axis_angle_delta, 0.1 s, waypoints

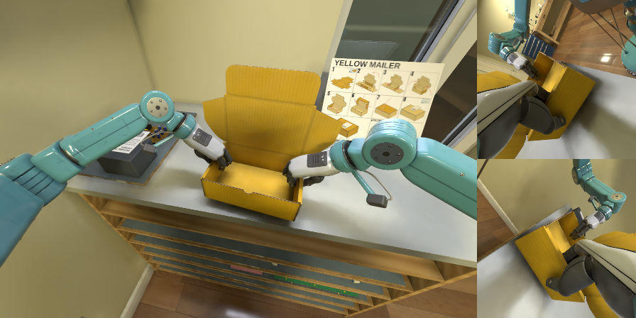R 509 -55 941, 33 2 -94, -3 100 1, 4, tips 15 34 124, 20 54 125, 4 53 125. L 520 175 940, 33 -5 -94, 13 99 -1, 4, tips 16 -39 123, 21 -59 125, 4 -58 125. Base. Head 14 43. Camera 169 21 1314, 71 18 -68, 25 -97 0

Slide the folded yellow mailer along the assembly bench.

right position: 0.1 0.0 0.0; rotation: 0.49 0.35 0.80 0.5; gripper: 0.0; thumb: 0.1 1.6 -0.6; index: -0.1 -1.2 -0.5; middle: 0.0 -0.6 -0.3
left position: 0.1 0.0 0.0; rotation: -0.40 0.39 0.83 0.4; gripper: 0.0; thumb: 0.2 -1.4 -0.5; index: -0.1 0.9 -0.3; middle: 0.1 0.7 -0.3
base: 2.5 -0.3 -1.4
head: 0.6 -0.2
